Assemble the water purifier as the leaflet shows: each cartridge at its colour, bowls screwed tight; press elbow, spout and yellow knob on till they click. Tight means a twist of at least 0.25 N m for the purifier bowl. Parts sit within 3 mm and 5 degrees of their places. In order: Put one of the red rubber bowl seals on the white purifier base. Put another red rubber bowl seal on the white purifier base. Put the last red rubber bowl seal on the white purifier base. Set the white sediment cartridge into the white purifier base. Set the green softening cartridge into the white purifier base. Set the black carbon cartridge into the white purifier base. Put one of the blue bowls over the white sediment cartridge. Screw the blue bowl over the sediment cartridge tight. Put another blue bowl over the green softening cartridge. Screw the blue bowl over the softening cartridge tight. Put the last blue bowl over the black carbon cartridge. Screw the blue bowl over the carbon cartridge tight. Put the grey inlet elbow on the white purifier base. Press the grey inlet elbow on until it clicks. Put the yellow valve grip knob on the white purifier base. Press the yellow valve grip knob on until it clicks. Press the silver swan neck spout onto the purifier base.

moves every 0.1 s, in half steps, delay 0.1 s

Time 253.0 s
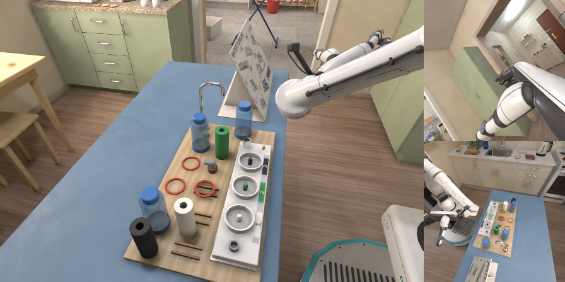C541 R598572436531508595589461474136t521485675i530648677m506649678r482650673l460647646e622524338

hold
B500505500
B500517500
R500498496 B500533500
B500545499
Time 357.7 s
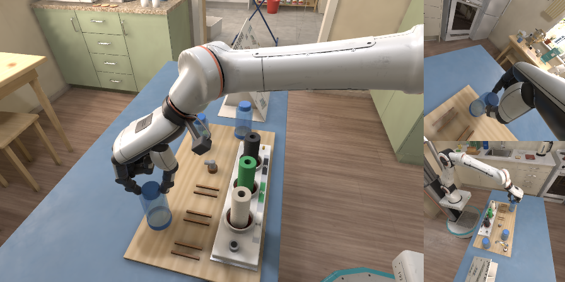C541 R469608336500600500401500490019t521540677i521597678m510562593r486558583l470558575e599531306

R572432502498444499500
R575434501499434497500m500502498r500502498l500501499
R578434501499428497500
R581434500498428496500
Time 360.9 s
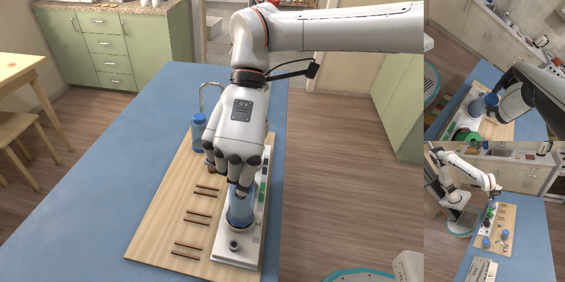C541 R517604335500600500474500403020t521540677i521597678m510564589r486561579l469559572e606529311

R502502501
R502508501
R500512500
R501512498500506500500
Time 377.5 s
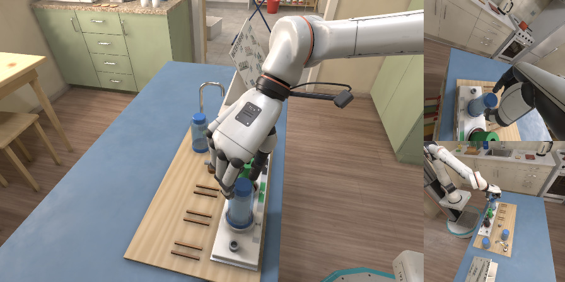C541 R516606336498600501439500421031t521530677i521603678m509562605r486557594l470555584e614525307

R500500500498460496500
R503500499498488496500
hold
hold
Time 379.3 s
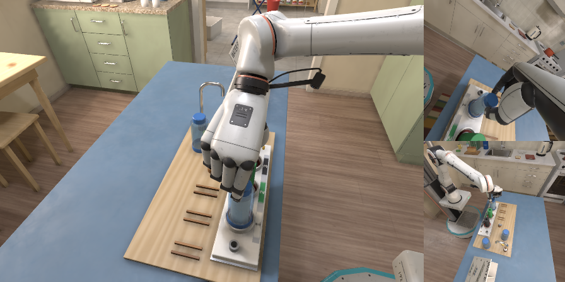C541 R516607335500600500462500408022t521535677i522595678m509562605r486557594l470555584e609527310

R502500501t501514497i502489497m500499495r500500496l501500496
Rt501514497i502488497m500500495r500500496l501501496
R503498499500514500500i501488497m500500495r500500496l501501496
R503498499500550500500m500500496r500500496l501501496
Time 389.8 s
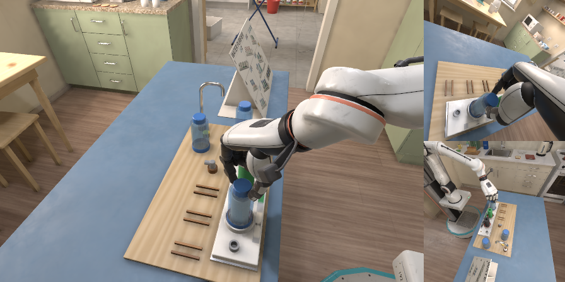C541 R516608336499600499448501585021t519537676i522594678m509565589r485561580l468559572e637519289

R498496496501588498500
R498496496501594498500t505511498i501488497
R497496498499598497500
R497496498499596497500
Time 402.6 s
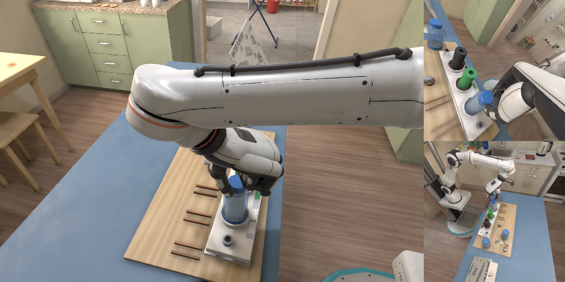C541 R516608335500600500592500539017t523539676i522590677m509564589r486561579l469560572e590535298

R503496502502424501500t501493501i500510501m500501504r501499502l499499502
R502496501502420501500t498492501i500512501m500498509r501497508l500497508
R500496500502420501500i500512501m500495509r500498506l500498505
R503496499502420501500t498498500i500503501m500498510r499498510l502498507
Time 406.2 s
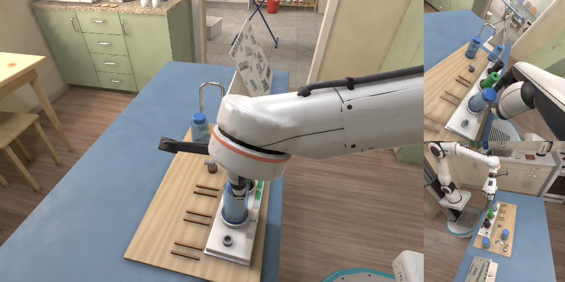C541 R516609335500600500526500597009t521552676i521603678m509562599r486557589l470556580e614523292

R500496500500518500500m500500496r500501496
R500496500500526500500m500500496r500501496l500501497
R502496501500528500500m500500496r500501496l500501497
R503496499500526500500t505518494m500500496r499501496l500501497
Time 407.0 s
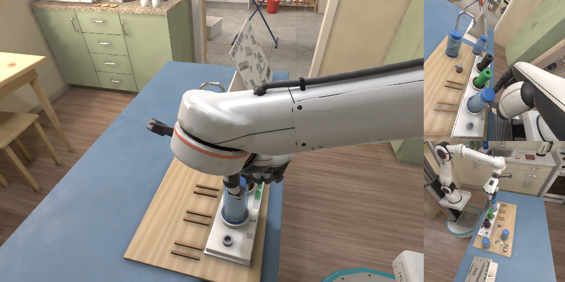C541 R516608334500600500559500581007t519552675i522598677m509563590r486559580l469559573e602527293

R501496503500528500500t507520493r500502499
R502496504498526499500
R501498507500526500500t507520493i502487497
R501496507500528500500t507520493
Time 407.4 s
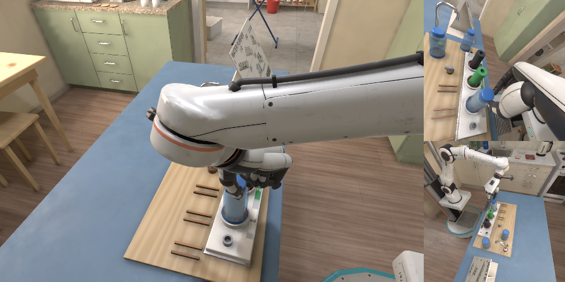C541 R516609334500600500575500567003t519554675i522594676m509564589r486561579l469559572e597530295

R502496508500528500500
R502496508500526500500t509520493
R502496508500528500500
R503496511500528500500t509521493
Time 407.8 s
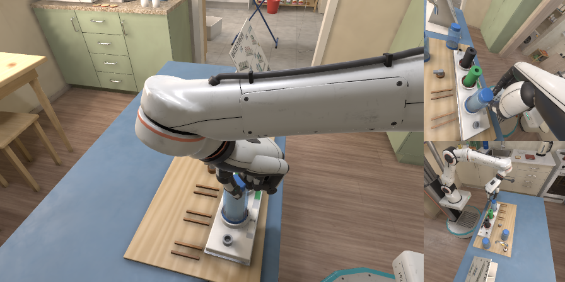C541 R515609333500600500587500550000t520557675i522589676m509564589r486561579l469559572e592533297

R503496511500528500500t504517494i502489497
R504496509500520500500t503516495
R504498509500508500500i501492498
Rt504512496i501492498
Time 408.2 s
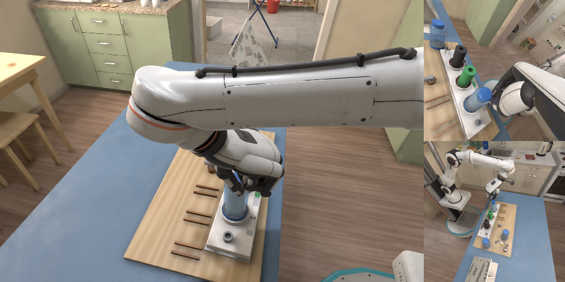C541 R515608334500600500593500536000t519564673i523585675m509564589r486561579l469559572e589536299

R503498506t504512496i501492498
R502498501500500500500t504513496i501492498
hold
Ri501491497
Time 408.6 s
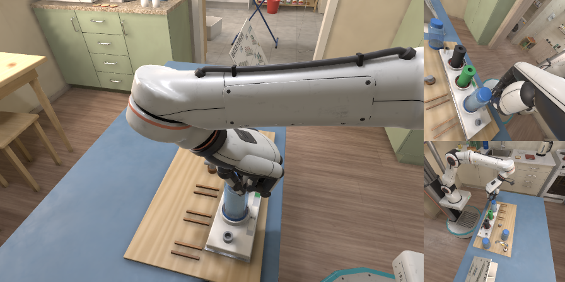C541 R515608334500600500593500536000t519568673i523584675m509564589r486561579l469559572e588536299

Rt504511496
hold
R502498501500500500500
hold
Rt505510496
Ri502491498
R502498501t504509496
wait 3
R503498506500502500500t503507496i501492497l500500501
R504498509500504500500t503496499i501499499m500500503r500499502l500499502
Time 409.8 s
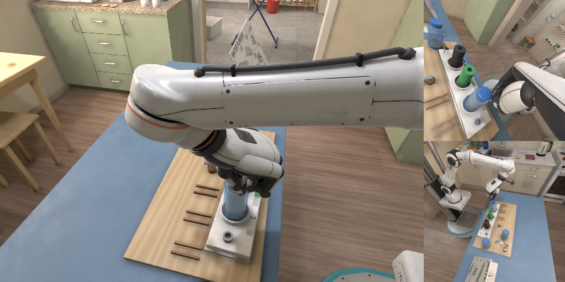C541 R515608333500600499594500535000t519568672i524584675m509564589r486561579l469559572e588536299

R504498509502500501500t502475503i499512502m500499506r500498505l501497507
R502498508502488501500t502467504i498521504m500496511r500497511l500498507
R501498505500458500500t503464504i498520503m499499512r500498507l500499505
R503500502500430500500i499509501m499500509l500500502
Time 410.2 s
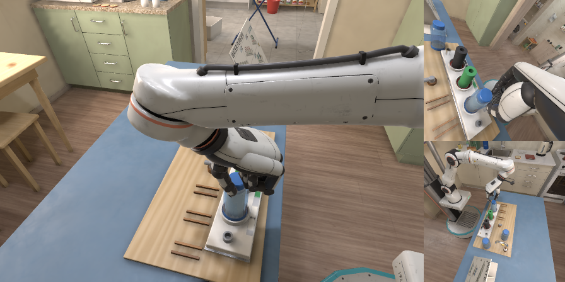C541 R515608335500600499588500547026t521535676i522603679m509561601r486557589l469557580e591534297

R504496498502418501500t500493500m500500503r500500503l501500502
R503496499502418501500t499501500m500500502l501500502
R503496499502418501500r500500503l501500502
R503496499502424501500t500502500i500499499m500501501r499500502l501500502
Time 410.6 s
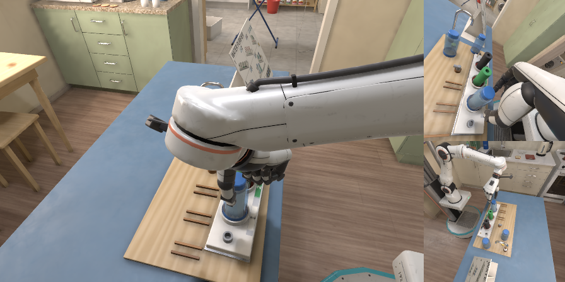C541 R516608335501600499545500589034t521529676i521606679m509561605r486557592l469557582e607525293

R502496497502452504500i500497499
R498496499502482504500r500500501l500499502
Ri501494500
Ri501493499l501499501
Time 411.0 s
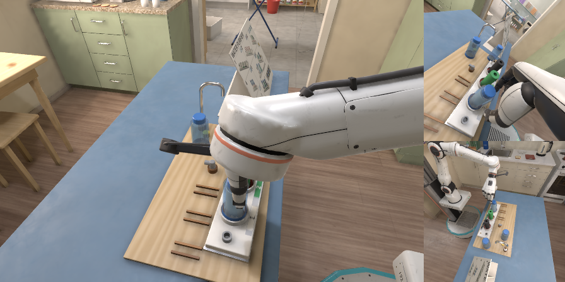C541 R516608335500600500525500597034t521529676i520607678m509562605r486557594l470556585e614523292

Rt500501501i502498500
Rt500503500i502500500
Rt500504500
Rt500505500i501499500
Ri501499500
Rt500503500i501499500
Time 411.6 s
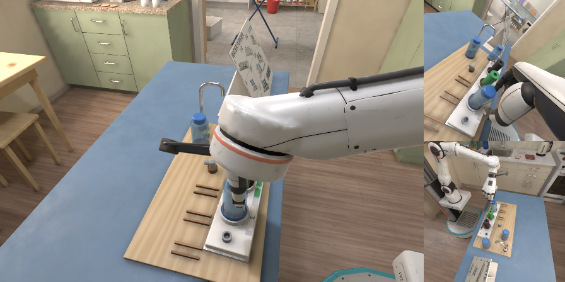C541 R516608335500600500525500597030t521534677i520610679m509562605r486557594l470555585e614523291

Rt500503500i501499500
Rt500503500i501499500
Rt500503500
Rt500503500
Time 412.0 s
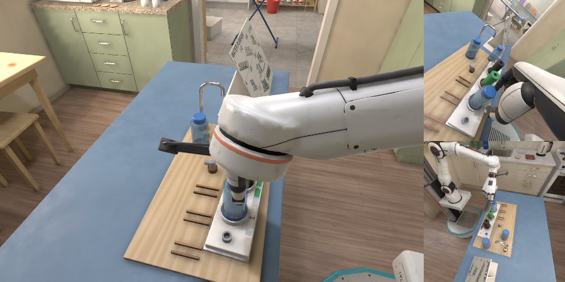C541 R516608335500600500525500597027t522538677i520611679m509562605r486557594l470555585e614523291

Rt500503500i501499500
Rt500503500
Rt500503500
Rt500503500
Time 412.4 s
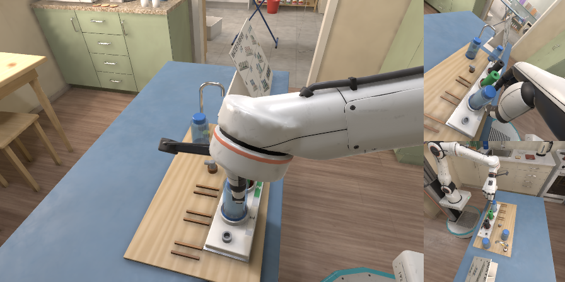C541 R516608335500600500524500597023t522542677i521612679m509562605r486557594l470555585e614523291

hold
Rt499502500
Rt499502500
Rt500502500
Rt500503500
hold
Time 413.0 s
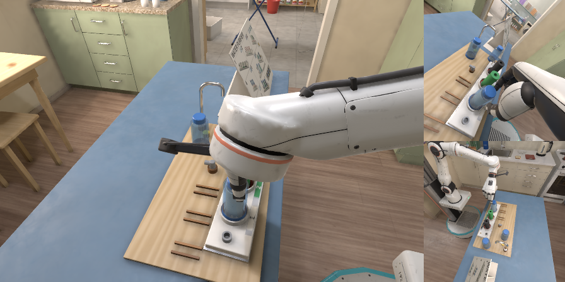C541 R516608335500600500524500597019t521547677i521612679m509562605r486557594l470555585e614523291

Rt500503500
hold
Rt500502500
Rt500502500
Rt500502500
Rt500502500
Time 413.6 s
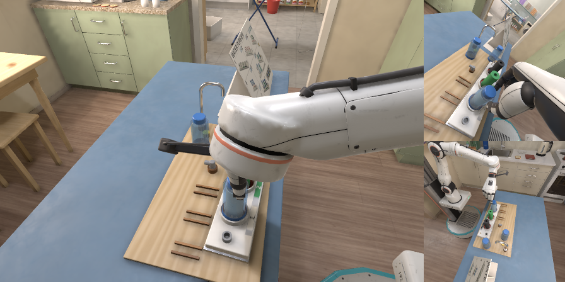C541 R516608335500600500524500597014t522551677i521612679m509562605r486557594l470555585e614523291

Rt500503500
hold
Rt499503500
hold
Rt500503500
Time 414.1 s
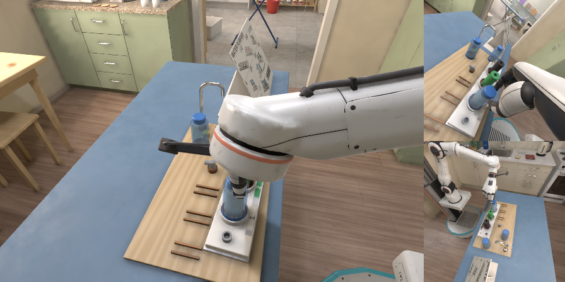C541 R516608335500600500524500597011t521554677i521612679m509562605r486557594l470555585e614523291

Rt500503500
Rt500503500
Rt500503500
Rt500500499i501496499
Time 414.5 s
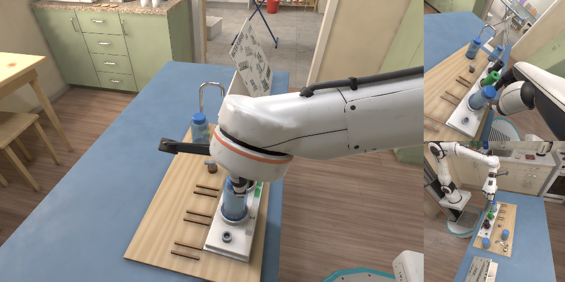C541 R516608335500600500524500597008t521558677i521612679m509562605r486557594l470555585e614523291

Rt501505497i501489498m500500498r500500497l500500498
Rt501512495i502482498m500499495r500500496l500500496
Rt502517493i503477496r500500496l501500496
R500498500500502500500t502516494m500500495r500500496l501501496
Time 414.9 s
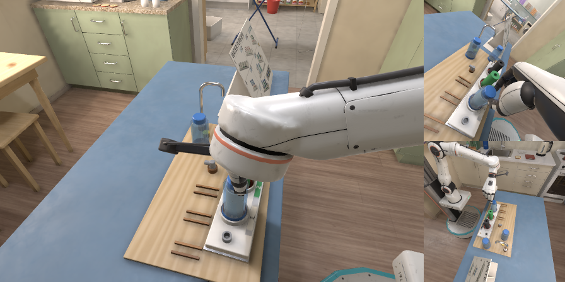C541 R516608335500600500524500597003t522561675i521609678m509561602r486557591l470556581e614523291

R500498500500512500500m500500495r500500496l501501496
R498498499499522502500i502480497m500500496r500501496
R501498498499526502500m500500496r500501496l500501497
R501498498500526500500m500500496r500501496l500501497
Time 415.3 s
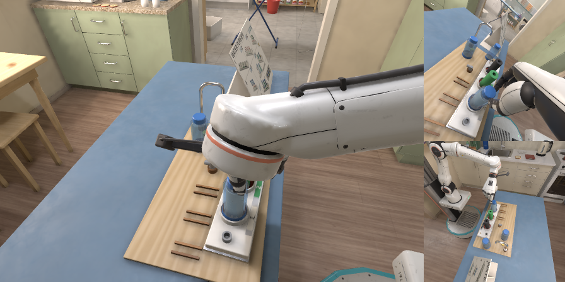C541 R516608335499600500535500594002t520561675i521607678m509561596r486557586l470557577e610524292

R500498500500528500500t504516494i503482497m500500496r499501496l500501497
R500498500498528499500t504516494i502483497m500501496r499501497l500501497
R501498503498528499500r499502498l500501498
R501498503500528500500t504516495i502485497m500502498r500502498l500501499
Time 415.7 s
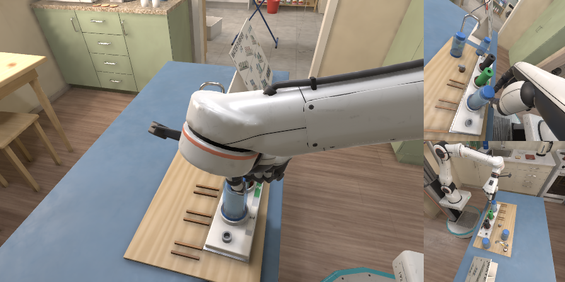C541 R516608334500600500554501584000t520565674i521600677m509562590r486558581l469558573e604527293

R500498504500526500500t504516494i502488497
R500496504500528500500t503515495i502486497r500502499
R500498504500528500500t504514495
R499498506500526500500
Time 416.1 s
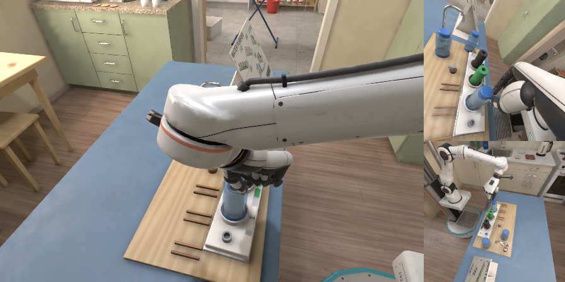C541 R516608334499600500570501571000t519570673i522592676m509564589r486561580l469559572e598529294

R501498507500526500500i501490498
R501498507500528500500
R501498505500528500500t504513496
R501498505500528500500t505514496i502492498
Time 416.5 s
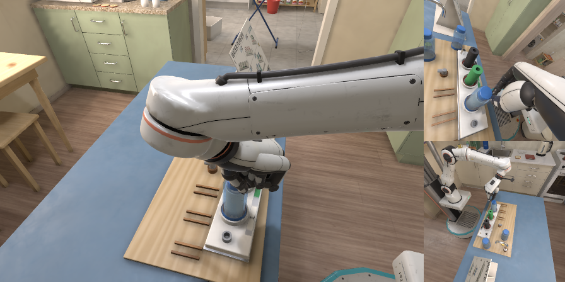C541 R515608334499600500583501555000t519571673i522588675m509564589r486561580l469559572e593533296

R503498506500528500500
R503500506498526499500i502491498
R503500506498516499500t503488503i498507502m500498516r500496514l501496512
Ri498504502
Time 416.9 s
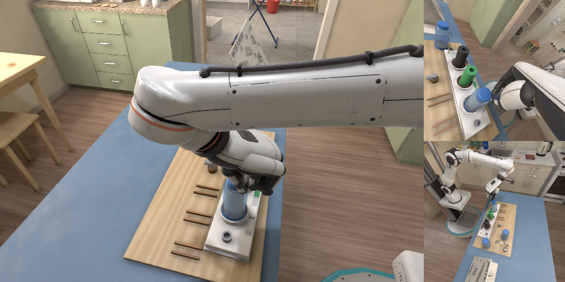C541 R515608334499600500592501538000t519572674i523588676m509564590r486561580l469559573e589535298

Ri498501502
hold
Ri500495500
Ri501493499
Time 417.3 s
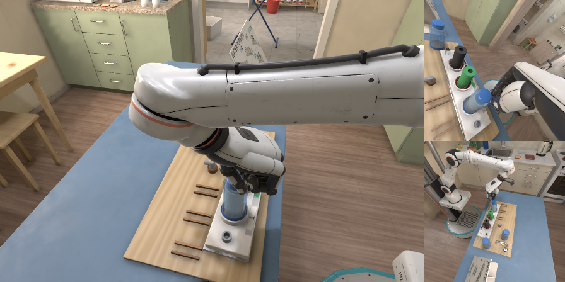C541 R516608335500600499593501537000t518566674i521591679m509562605r486557593l470555584e589535299

R502498501i501494500
Ri500495500
Ri500495500
Ri501494500
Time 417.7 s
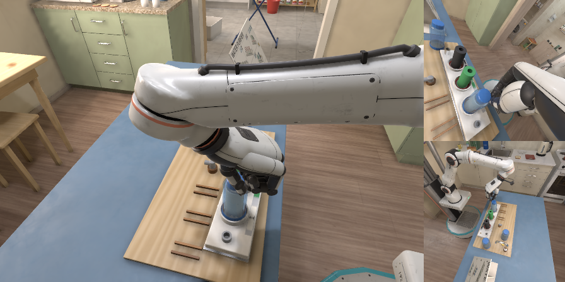C541 R516608334500600499593500537000t518564675i522584678m509562605r486557593l470555584e589535299

Ri501494500
R502498501i501494500
Ri501493499
Rt503508498i502489496m500500498r500500498l501501499
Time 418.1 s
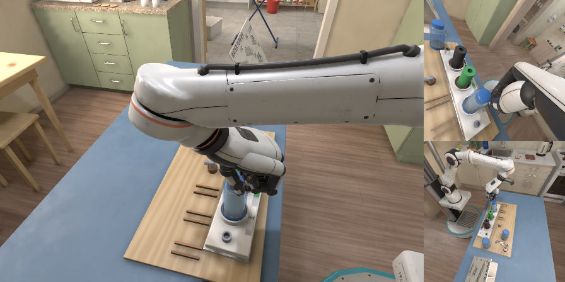C541 R516608334500600499593500537000t519561676i523579679m509562605r486557593l470555584e589535298

Rt504516495i503481493m500499495r500500496l501501496
Rt504521492i504477491r500500496
Rt504514494i503482493m500500498l501500498
Rt503493499i500502498m500500502r500500501l500500501
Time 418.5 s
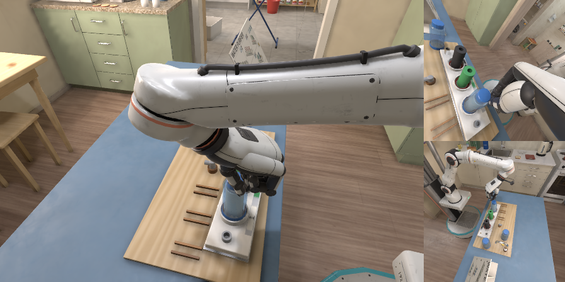C541 R516608334500600499593500537000t519563676i524578679m509561600r486557589l470556581e589535298

Rt503474501i498529501m500500504r500500503l500500503
Rt502459502i498534501m500500503
Rt501465501i498527500m500500503r500500503l500500502
Rt499483499i499509499
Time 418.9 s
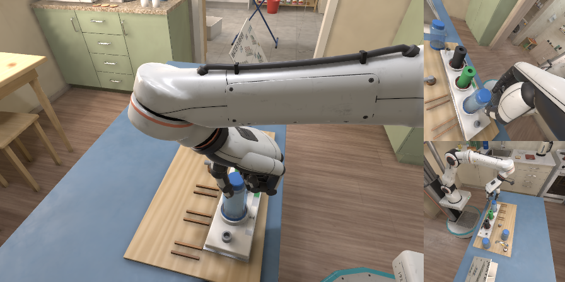C541 R516608334500600499593500537039t522525677i521610679m509561605r486557593l470556584e589535299

Rt500497499l500499501
Rt500501500i500499500
hold
Rt500501500
R502490501t500501500
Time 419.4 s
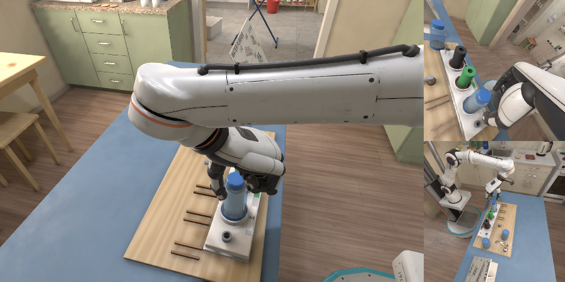C541 R516608334500600500593500537043t521522676i521611679m509561606r486557594l470555585e589535299

R502474501
R502464501
R502466501
R502478501
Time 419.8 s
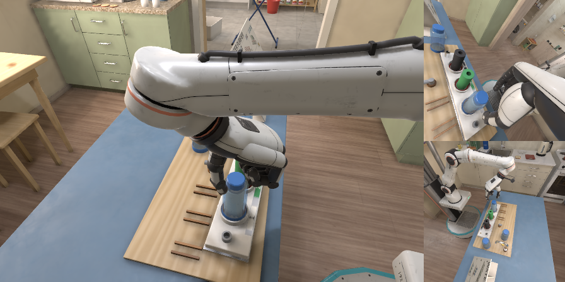C541 R516602335499600500593501537042t521523676i521611679m509561606r486557594l470555585e589535298

hold
hold
hold
hold
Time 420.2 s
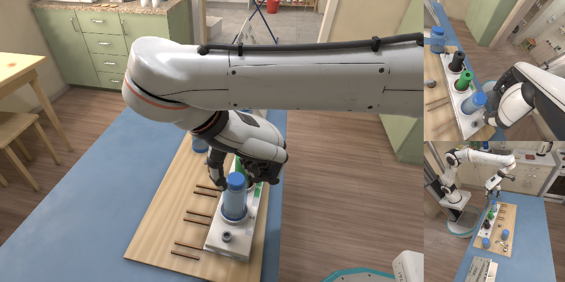C541 R516601335500600499593500537042t521523676i521611679m509561606r486557594l470555585e589535299

hold
hold
R503498502
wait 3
R502494501501474498500
R502490504501448498500
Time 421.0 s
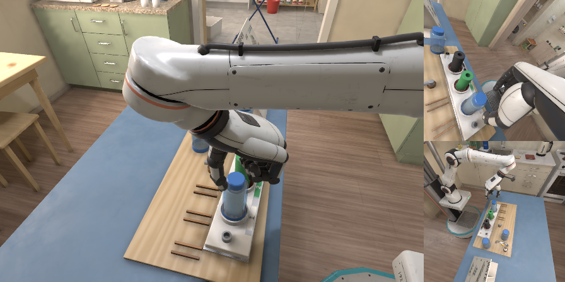C541 R516601335500600500592500540042t521523676i521611679m509561606r486557594l470555585e590534298

R502490501500430500500
R501492503501420503500
R501494503501410503500
R501494503501406503500
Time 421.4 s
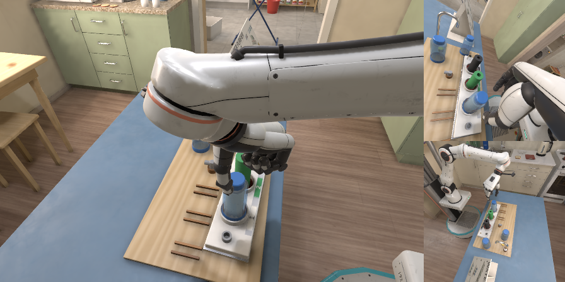C541 R516599336501600499557500582042t521523676i521611678m509561606r486557594l470555585e606526293

R501494503501404503500
R501494503501404503500
R501494503501404503500
R501494503500404504500
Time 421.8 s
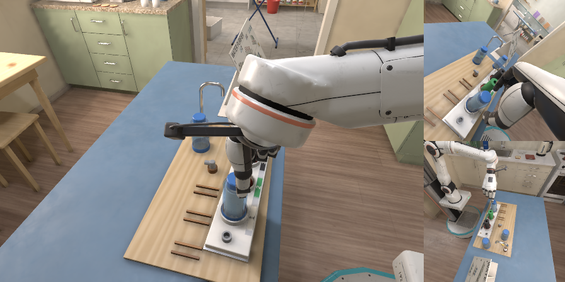C541 R515599337503600499488501599042t521523676i521611679m509561606r486557594l470555585e627520291

R502496501501414505500
R503496502501428505500
R501496503500434504500
R500496504498440503500
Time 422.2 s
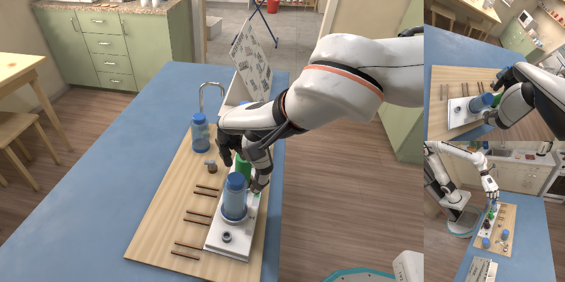C541 R515599337503600500432502573042t521523676i521611678m509561606r486557594l470555585e640519289

R501496505500450504500
R502496504500452504500
R501496503499452502500
R500498504499452502500
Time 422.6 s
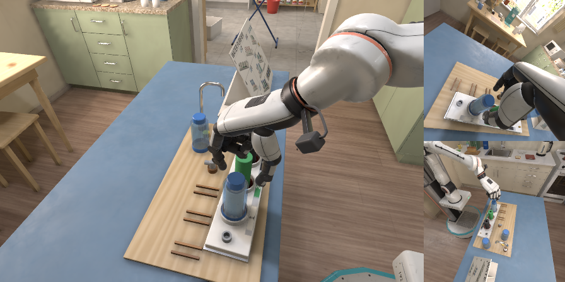C541 R515599337502600501409501541042t521523676i521611678m509561606r486557594l470555585e641519288

R500498504499452502500
R501498503499450502500
R501500503497450501500
R500498504497446501500
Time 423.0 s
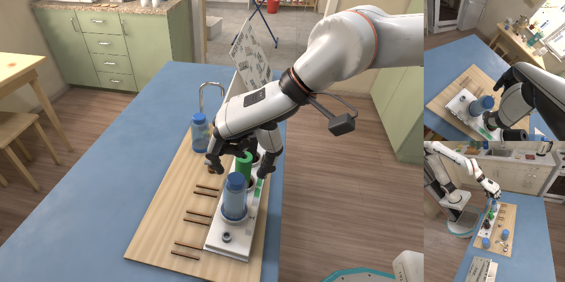C541 R515599338501600502400501504042t521523676i521611678m509561606r486557594l470555585e636519291

R498498503497442501500
R498498503497438501500
R500500504497432498500
R500500504497426498500
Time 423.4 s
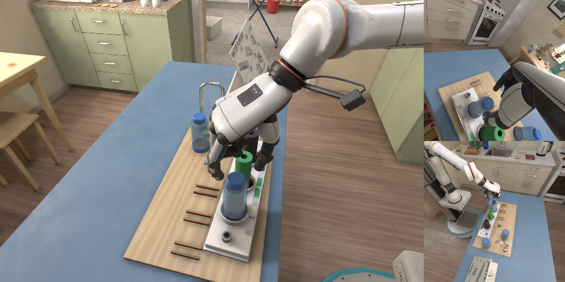C541 R514598339500600502409501460042t521523676i521611678m509561606r486557594l470555585e626521299

R500502504497422498500
R500502504497418498500
R498502503498420496500
R498502503498430496500
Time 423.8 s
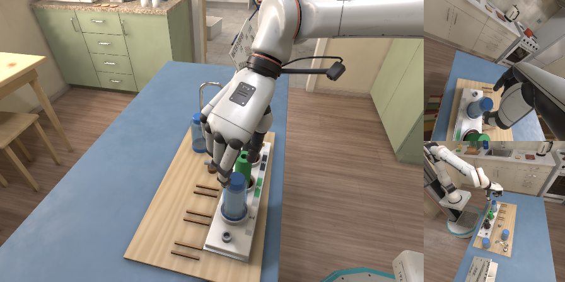C541 R514599340499600501447501415042t521523676i521611678m509561606r486557594l470555585e610527310

R499504502498444496500
R499506502498462496500
R500508500499478497500
hold
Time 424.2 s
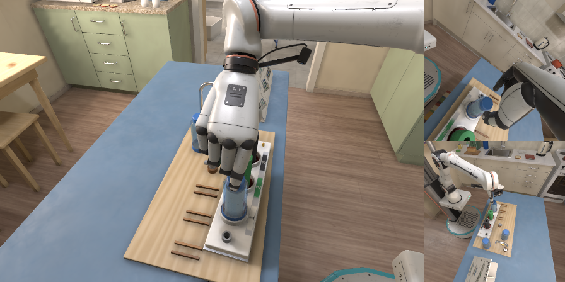C541 R514600340499600500482500402042t521523676i521611678m509561606r486557594l470555585e601532315

hold
hold
hold
hold
hold
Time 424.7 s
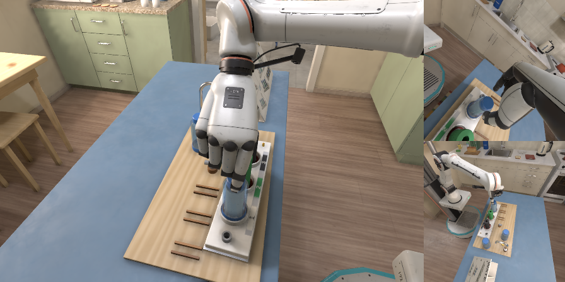C541 R514600340500600500484500401042t521523676i521611678m509561606r486557594l470555585e600533316

R501500498
hold
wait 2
R502510501t500504500i500495499
R502520504t500505500i500494499
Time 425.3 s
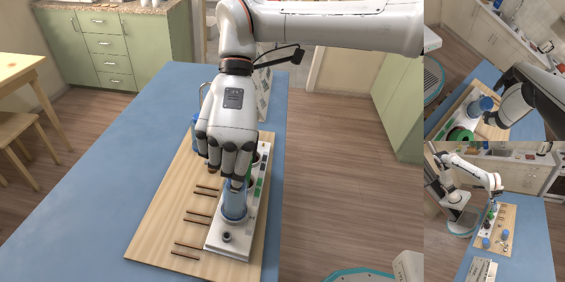C541 R514601340500600500484500401042t521523676i521610678m509561606r486557594l470555585e600533316

R502526504t500505500i500494500
R503526502500500500500t500504500i500496500
R503522499t500504500i500496500m500500499r500500499l501500499
R503518499t500501500i500499500r499500500l501500500
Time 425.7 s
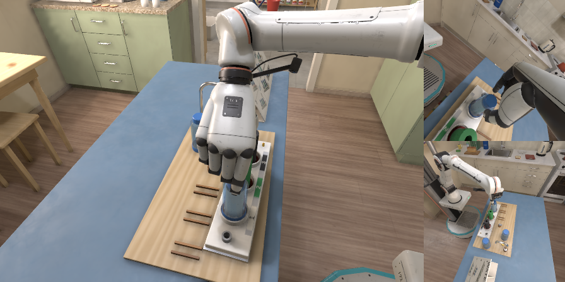C541 R514607341501600500484500401032t521529676i521604678m509561606r486557594l470555585e599533316

R503508499t500504500i500495500r500500499
R502502501t500500501i500500501m500501501r500500501
Rt500499500i500501500
hold
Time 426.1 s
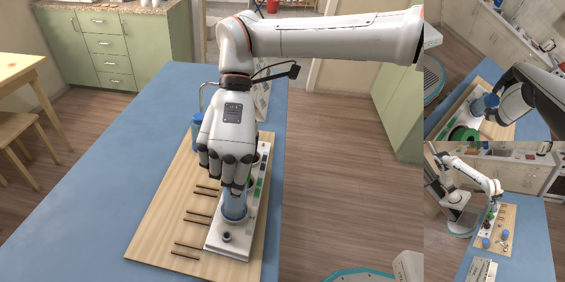C541 R514609341500600500484500401029t521531677i521602679m509562605r486557594l470555585e599534316

Rt500504500i500495500
Rt500505500i500495500
Rt500505500i500494500
Rt500505500i500494500
